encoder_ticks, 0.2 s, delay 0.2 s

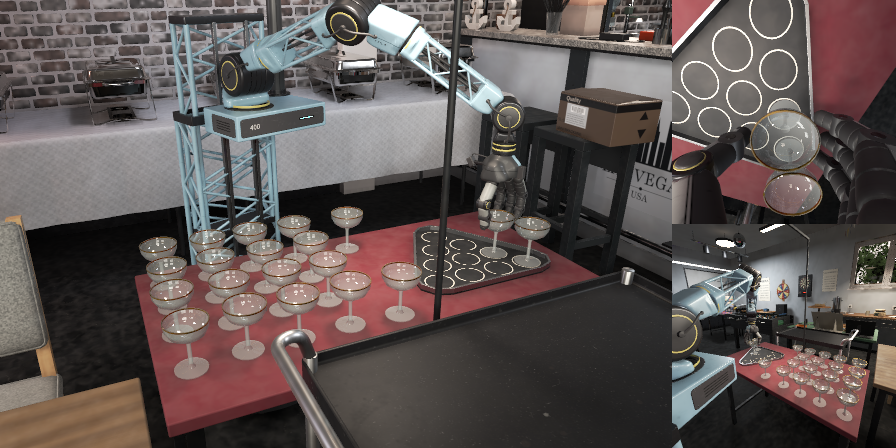R joints -2 64 30 69 -34 55 -55, 859 256 116, 0 0 -100, -4 100 0, 91, tips 0 -56 176, 30 47 179, 0 59 178, -30 51 179. Torso joints 551. Base. Camera 1633 -997 689, -70 61 -39, 66 75 -1
2029,2777,2394,2836,1664,2675,1420,91,0,-56,176,30,47,179,0,59,178,-30,51,179,551,0,0,2048

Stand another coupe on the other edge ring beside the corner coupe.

2028,2777,2394,2835,1663,2675,1420,102,0,-64,176,30,54,179,0,63,178,-30,55,179,551,0,0,2048
